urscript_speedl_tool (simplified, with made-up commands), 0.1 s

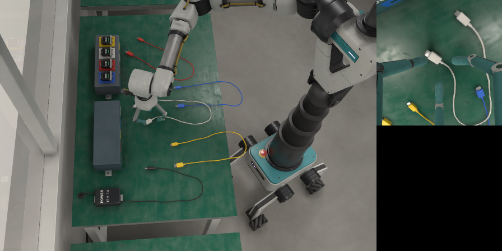R -60 1502 785, 9 99 8, 75 -11 66, 50, tips 0 -31 200, 27 16 199, -27 16 199. Base. Camera 1544, 5 89 45, 100 -6 0

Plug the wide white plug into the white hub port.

speedl(in_tool([0.010, 0.006, 0.013, -0.01, -0.02, 0.08]), a=5)
rq_move(181)
set_thumb([0.000, 0.000, 0.000])
set_index([0.000, 0.000, 0.000])
set_middle([0.000, 0.000, 0.000])
set_base([0.000, 0.000, 0.00])
